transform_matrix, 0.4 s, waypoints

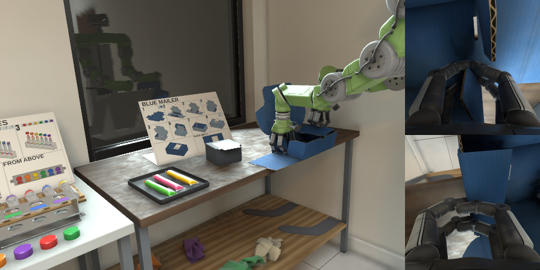R 579 -195 71, 12 16 -98, 10 98 17, 0, tips 19 -13 131, 18 -14 111, -18 -19 113, -18 -9 131. L 597 34 16, 5 -5 -100, 12 99 -5, 0, tips 18 1 143, 18 -11 144, -18 -2 143, -18 16 145. Base. Camera -193 1085 426, 77 -59 -24, -62 -78 -7
right matrix: -0.988 0.101 0.119 0.579 0.120 0.980 0.158 -0.195 -0.100 0.171 -0.980 0.071; gripper: 0.000; thumb: 0.019 -0.013 0.131; index: 0.018 -0.014 0.111; middle: -0.018 -0.019 0.113; ring: -0.018 -0.009 0.131
left matrix: -0.992 0.118 0.047 0.597 0.116 0.992 -0.055 0.034 -0.053 -0.049 -0.997 0.016; gripper: 0.000; thumb: 0.018 0.001 0.143; index: 0.018 -0.011 0.144; middle: -0.018 -0.002 0.143; ring: -0.018 0.016 0.145
base: 0.000 0.000 0.000

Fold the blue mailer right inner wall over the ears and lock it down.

right matrix: -0.996 0.015 0.093 0.571 0.045 0.945 0.324 -0.189 -0.083 0.327 -0.941 0.057; thumb: 0.019 -0.021 0.132; index: 0.018 0.002 0.121; middle: -0.018 0.000 0.122; ring: -0.018 -0.016 0.130
left matrix: -0.991 0.132 0.031 0.596 0.130 0.990 -0.064 0.031 -0.039 -0.059 -0.997 0.006; thumb: 0.018 -0.002 0.141; index: 0.018 -0.003 0.142; middle: -0.018 -0.001 0.143; ring: -0.018 -0.001 0.141
